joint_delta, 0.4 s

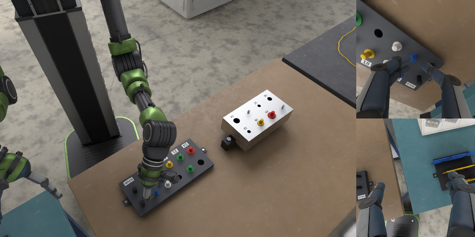R joints -1 16 106 40 -95 84, 645 -137 204, 53 2 -85, 14 -99 6, 126, tips 0 -75 146, 12 74 147, -12 74 147. L joints 3 21 80 28 -72 133, 650 197 67, 0 0 -100, 74 -67 0, 20, tips 0 19 145, 12 -18 146, -12 -18 146. Torso joints 676. Base. Camera 1017 153 896, -58 20 -79, 33 94 0

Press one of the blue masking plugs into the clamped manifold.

Ri500500500 L500497455508543476492t500494499i500505499m500504500 B500500500
